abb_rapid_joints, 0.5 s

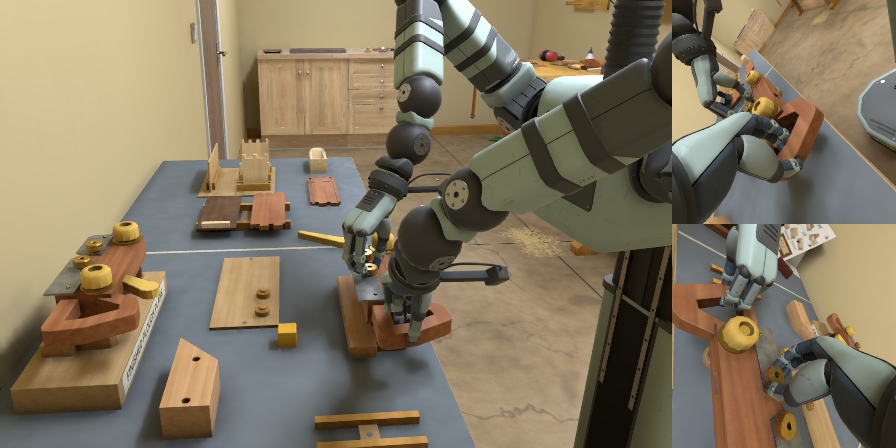R joints 139 12 43 128 28 16 -13, 433 -29 963, -1 1 -100, 88 47 0, 17, tips 13 24 104, 20 55 105, 5 52 104, -8 36 47. L joints 131 34 29 114 9 -30 -101, 419 117 936, 0 0 -100, 9 100 0, 18, tips 12 -24 104, 20 -56 105, 4 -53 105, -8 -36 47. Torso joints 726. Base. Camera 675 746 1357, -22 -90 -37, -97 24 0
T_ROB_R: MoveAbsJ [138.6,12.3,42.7,127.9,28.4,15.7,-13.0], vmax, fine, tool0;
T_ROB_R: g_MoveTo 16.8;
T_ROB_R: Set_thumb [12.9,24.0,104.1];
T_ROB_R: Set_index [20.3,54.8,105.2];
T_ROB_R: Set_middle [4.7,52.0,104.5];
T_ROB_R: Set_ring [-8.3,35.8,47.2];
T_ROB_L: MoveAbsJ [131.2,34.5,29.2,113.9,8.6,-30.0,-101.0], vmax, fine, tool0;
T_ROB_L: g_MoveTo 18.0;
T_ROB_L: Set_thumb [11.8,-23.7,104.4];
T_ROB_L: Set_index [19.7,-55.7,105.1];
T_ROB_L: Set_middle [4.4,-52.9,105.1];
T_ROB_L: Set_ring [-8.4,-36.4,46.6];
Set_torso [725.6];
Set_base [0.0,0.0,0.0];

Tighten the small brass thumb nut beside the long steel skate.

T_ROB_R: MoveAbsJ [134.4,-8.8,56.6,116.0,67.6,-3.0,52.6], vmax, fine, tool0;
T_ROB_R: g_MoveTo 2.7;
T_ROB_R: Set_thumb [13.7,28.0,103.1];
T_ROB_R: Set_index [19.7,52.9,104.5];
T_ROB_R: Set_middle [4.6,50.8,103.8];
T_ROB_R: Set_ring [-8.2,35.4,47.4];
T_ROB_L: MoveAbsJ [131.1,34.4,29.2,113.9,8.6,-30.0,-101.1], vmax, fine, tool0;
T_ROB_L: g_MoveTo 3.3;
T_ROB_L: Set_thumb [13.0,-46.6,96.3];
T_ROB_L: Set_index [18.8,-44.6,101.8];
T_ROB_L: Set_middle [4.9,-42.7,100.9];
Set_base [0.0,-0.1,0.0];
